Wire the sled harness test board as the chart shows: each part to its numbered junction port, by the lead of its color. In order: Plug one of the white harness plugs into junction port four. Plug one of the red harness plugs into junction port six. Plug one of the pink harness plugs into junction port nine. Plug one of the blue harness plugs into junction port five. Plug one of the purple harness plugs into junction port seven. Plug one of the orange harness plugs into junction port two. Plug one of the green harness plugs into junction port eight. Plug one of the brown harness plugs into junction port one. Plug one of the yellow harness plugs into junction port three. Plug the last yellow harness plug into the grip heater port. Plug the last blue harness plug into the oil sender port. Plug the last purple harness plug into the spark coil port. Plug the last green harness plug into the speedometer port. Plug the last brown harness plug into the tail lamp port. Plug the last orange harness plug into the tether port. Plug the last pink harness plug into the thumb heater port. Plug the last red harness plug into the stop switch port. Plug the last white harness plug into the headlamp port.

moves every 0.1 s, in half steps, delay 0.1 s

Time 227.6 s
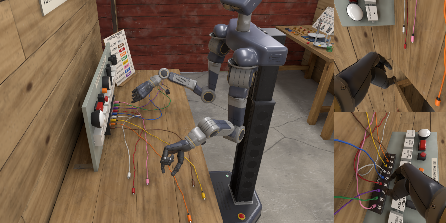C531 R450692612428564526465499406013t515527624i515567625m506543574r490540566l479540559e564689619 L499686447472565429593500463013t515473624i515433625m507456574r490460566l479461560e580690519

R541492598501526498500
R541492598501526498500
R541492598502526501500
R542492596502526501500
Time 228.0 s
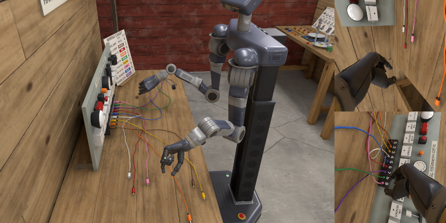C531 R459690634434564540448500415013t515527624i515567625m506543574r490540566l479540559e572690623 L499686447472565429593500463013t515473624i515433625m507456574r490460566l479461560e580690519

R542492596500526500500
R542492596500526500500
R541492598500526500500
R541492598500526500500
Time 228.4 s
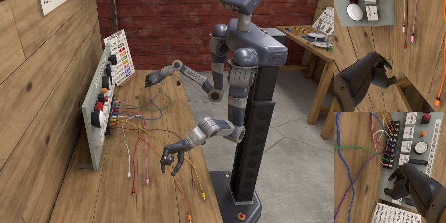C531 R469689656443564552432499427013t515527624i515567625m506543574r490540566l479540559e575690623 L499686447472565429593500463013t515473624i515433625m507456574r490460566l479461560e580690519

R541492598501526498500
R540492596501526498500
R539490594500526500500
R538492585500524500500
